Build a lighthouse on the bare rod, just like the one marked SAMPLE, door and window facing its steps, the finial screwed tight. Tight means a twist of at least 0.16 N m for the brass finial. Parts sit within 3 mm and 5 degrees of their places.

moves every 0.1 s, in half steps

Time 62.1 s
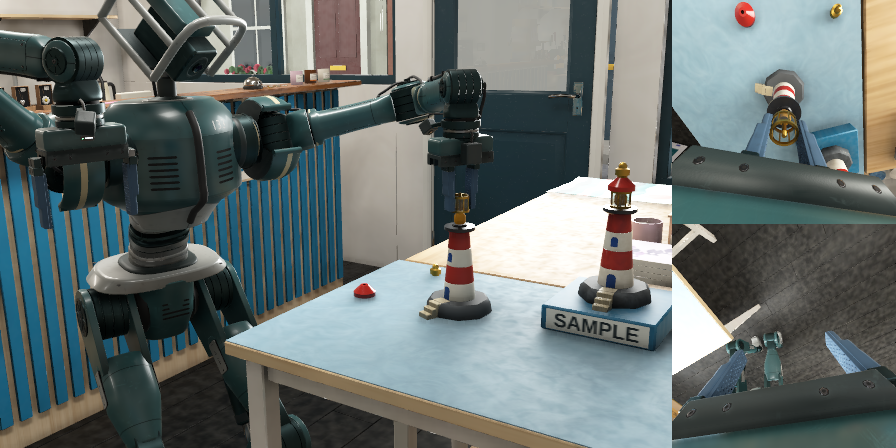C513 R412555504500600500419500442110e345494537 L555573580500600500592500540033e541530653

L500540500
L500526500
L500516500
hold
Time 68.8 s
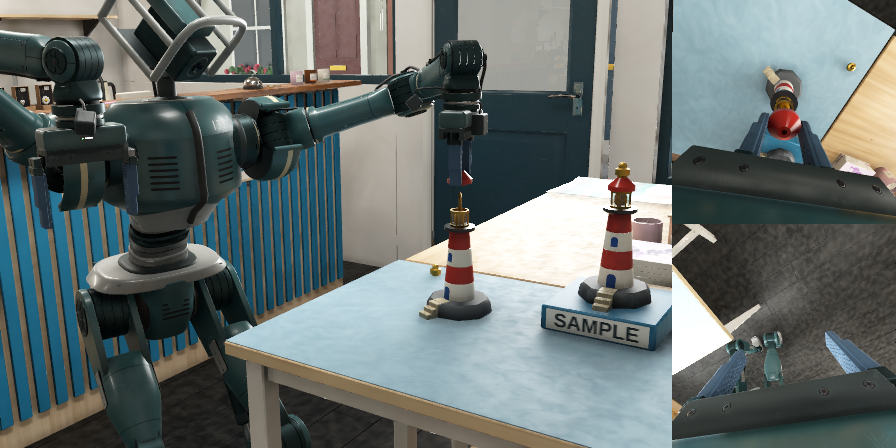C513 R412555504500600500419500442110e345494537 L555560580500600500545500589042e540525651

hold
L502508499
L502514499
L500516500
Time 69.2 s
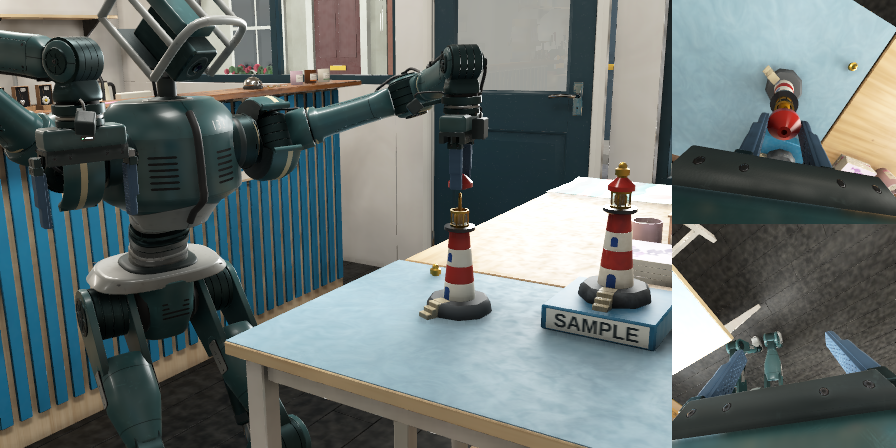C513 R412555504500600500419500442110e345494537 L555562580500600500545500589042e540526651

L500518500
L500522500
L500526500e501502506
L500532500
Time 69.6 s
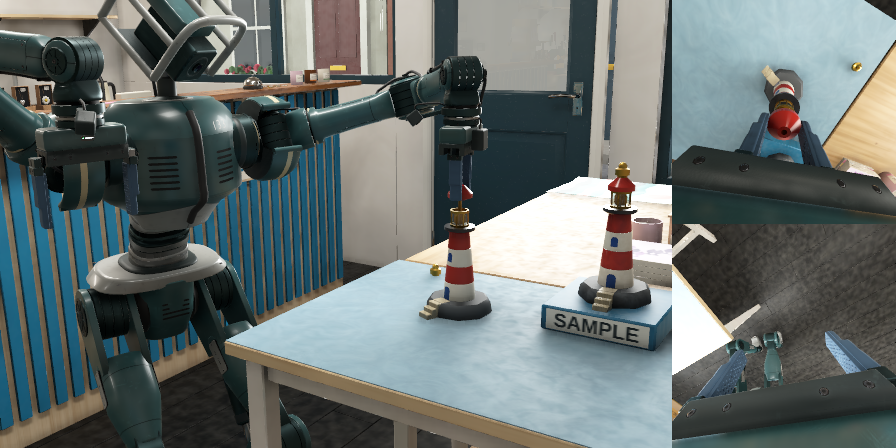C513 R412555504500600500419500442110e345494537 L555567580500600500545500589042e541527652

L500532500
L500528500
L500518500
hold
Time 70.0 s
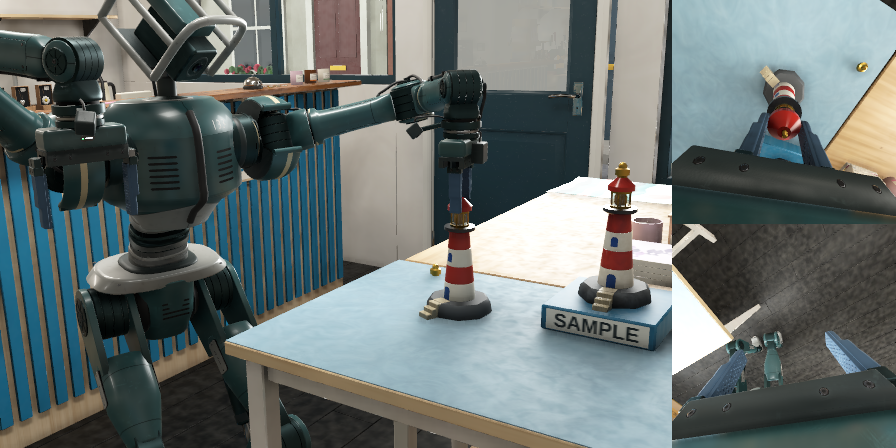C513 R412555504500600500419500442110e345494537 L555572580500600500545500589042e541529653

L500502500
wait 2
L500502500500500500516
hold
L500500500
